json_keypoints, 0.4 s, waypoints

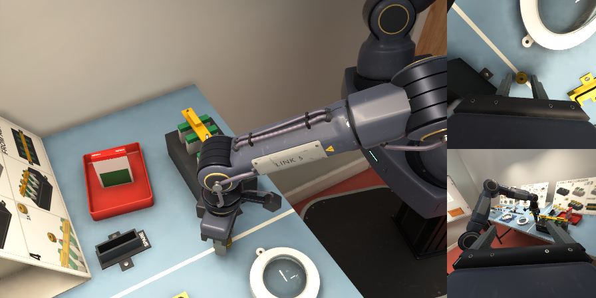R 223 -141 1185, 55 82 -15, 81 -57 -13, 110. L 576 221 867, 0 0 -100, 50 87 0, 40. Camera 653 658 1603, -13 -67 -73, -97 22 -3
{"right": {"points": [156.5, -239.0, 1203.6, 169.9, -103.5, 1193.9, 275.4, -177.6, 1176.5]}, "left": {"points": [576.0, 220.8, 987.4, 591.1, 246.9, 867.5, 561.1, 194.7, 867.4]}}

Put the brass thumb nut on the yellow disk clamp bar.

{"right": {"points": [156.2, -239.0, 1203.5, 169.6, -103.5, 1193.9, 275.0, -177.5, 1176.6]}, "left": {"points": [575.6, 220.3, 984.8, 580.5, 229.1, 864.8, 570.6, 211.5, 864.8]}}
